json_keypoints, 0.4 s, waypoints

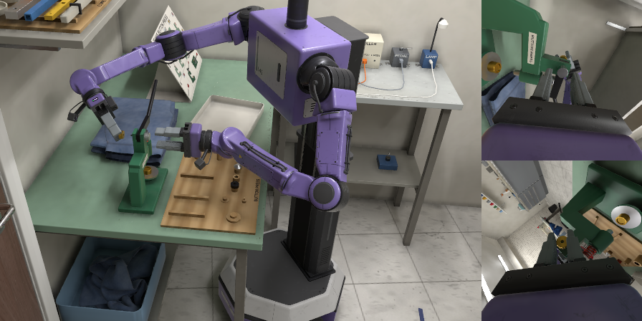R 606 -45 212, -24 86 -46, -27 -51 -82, 23. L 492 18 208, 87 -49 0, 4 7 100, 37. Base. Camera 816 1255 1027, -35 -74 -58, -91 41 3
{"right": {"points": [634.4, -147.9, 267.2, 611.6, -34.3, 229.5, 600.1, -56.1, 194.7]}, "left": {"points": [387.6, 76.9, 208.2, 493.7, 20.4, 236.2, 491.1, 16.3, 179.2]}, "base": [0.0, 0.0, 0.000]}

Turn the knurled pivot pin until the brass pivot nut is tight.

{"right": {"points": [628.7, -145.0, 262.0, 603.1, -36.3, 217.0, 597.4, -46.5, 200.3]}, "left": {"points": [387.8, 77.3, 207.8, 493.8, 21.0, 235.9, 491.3, 16.8, 178.9]}, "base": [0.1, 0.0, 0.000]}
